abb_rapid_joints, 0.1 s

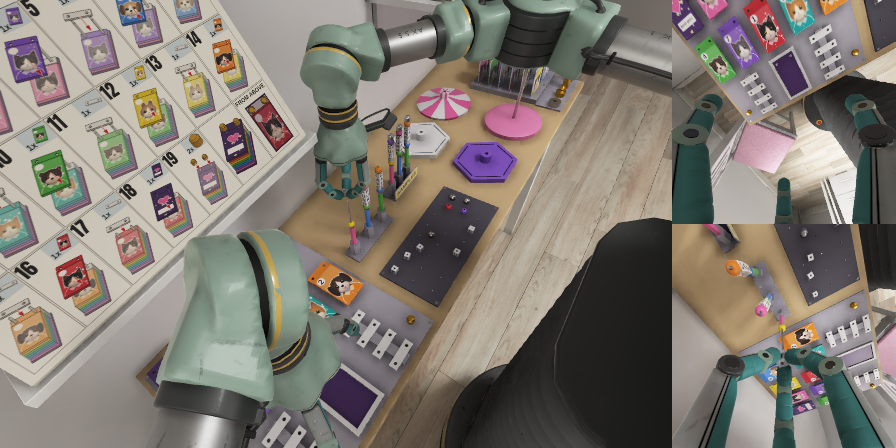R joints 96 11 -92 65 -116 107 78, 597 -33 210, 0 8 -100, -53 85 6, 9, tips 0 -13 147, 9 5 147, -12 7 147. L joints 109 55 -96 118 -114 114 -65, 420 270 257, 0 0 -100, 0 -100 0, 142, tips 0 82 147, 71 -41 147, -71 -41 147. Torso joints 343. Camera 282 303 699, 45 -42 -79, -79 -59 -14
T_ROB_R: MoveAbsJ [95.7,11.2,-91.5,64.9,-116.5,107.1,77.8], vmax, fine, tool0;
T_ROB_R: g_MoveTo 8.8;
T_ROB_R: Set_thumb [0.0,-13.3,146.9];
T_ROB_R: Set_index [8.8,4.9,146.5];
T_ROB_R: Set_middle [-11.8,7.3,146.9];
T_ROB_L: MoveAbsJ [108.5,55.5,-95.8,118.0,-114.3,114.4,-65.4], vmax, fine, tool0;
T_ROB_L: g_MoveTo 142.1;
T_ROB_L: Set_thumb [0.0,82.0,146.6];
T_ROB_L: Set_index [71.1,-41.0,146.5];
T_ROB_L: Set_middle [-71.1,-41.0,146.5];
Set_torso [343.2];

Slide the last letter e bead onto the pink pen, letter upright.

T_ROB_R: MoveAbsJ [95.1,10.9,-92.2,65.3,-117.4,106.8,78.8], vmax, fine, tool0;
T_ROB_R: g_MoveTo 0.0;
T_ROB_R: Set_thumb [0.0,-8.7,144.6];
T_ROB_R: Set_index [7.5,3.9,145.9];
T_ROB_R: Set_middle [-6.7,0.6,143.6];
